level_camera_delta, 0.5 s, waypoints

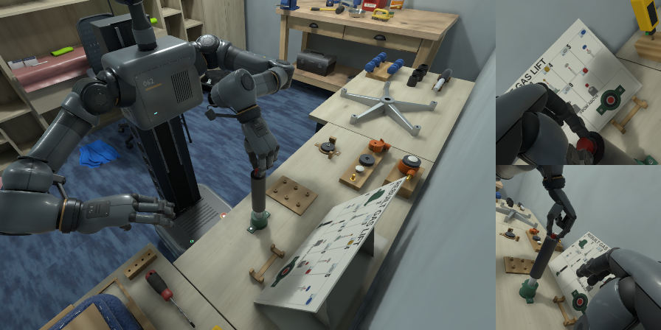R -250 483 341, 33 91 26, 92 -37 11, 96, tips 17 -13 122, 29 106 123, 6 107 125, -18 107 121. L 12 489 500, 1 100 1, -58 -1 81, 4, tips 16 -31 124, 25 -59 125, 6 -44 67, -13 -41 60. Base. Camera 1525, -3 69 73, 100 4 0

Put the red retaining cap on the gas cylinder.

R501500500 L500501500500500500505t500504500i500497500m500500500r500500500 B500500500
